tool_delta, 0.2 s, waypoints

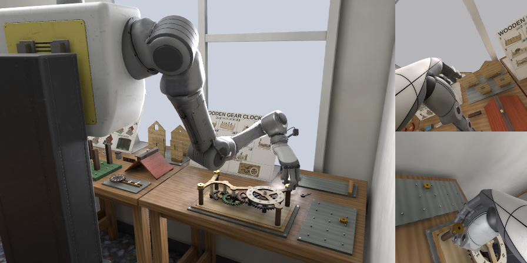R 321 509 1007, 0 100 0, 18 0 -98, 21, tips 16 32 134, 27 69 136, 7 71 136, -11 47 60. L -286 237 1386, 0 100 0, -33 0 -94, 104, tips 9 10 133, 25 -112 135, 6 -113 135, -11 -113 131. Base. Camera 607, -1 29 96, 100 2 0

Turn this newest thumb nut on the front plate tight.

R500500500500500500509t499496500i499506499m500504499r500497507 L500500500 B500500500
